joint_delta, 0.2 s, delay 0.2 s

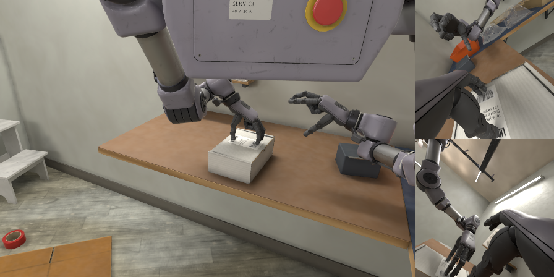R joints -12 23 86 -52 65 69, 407 -194 1033, 43 75 -50, 25 44 86, 96, tips 15 -12 123, 26 105 124, 5 106 126, -11 40 66, -27 38 59. L joints 28 -12 57 -153 92 80, 482 -34 916, 0 -1 -100, 27 96 -1, 75, tips 13 -3 125, 25 -93 125, 5 -94 126, -11 -40 66, -27 -38 60. Torso joints 587. Base. Camera -459 72 1350, 91 3 -42, 4 -100 2

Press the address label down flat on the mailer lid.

R500500500500500500499t500500501i500500500m500500499l500500500 L547573495623564497521t502516498i502488499m500488500r500500500l500500500 B500500500
